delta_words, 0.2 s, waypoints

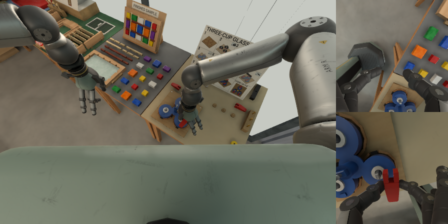R 95 626 245, 4 100 -3, 70 -5 -71, 20, tips 0 -20 144, 23 84 143, 0 18 146, -23 81 144. L -313 499 327, 0 100 0, 21 0 98, 39, tips 0 29 145, 23 -102 129, 0 -27 146, -23 -102 129. Base. Camera 722, 0 91 42, 100 0 0

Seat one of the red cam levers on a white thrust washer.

R left 48 up 8 away 29 ccw 5 close 15t500515495i500501499m500478491r500497501 L right 0 open 1t500500500i500500500m500499500r500500500
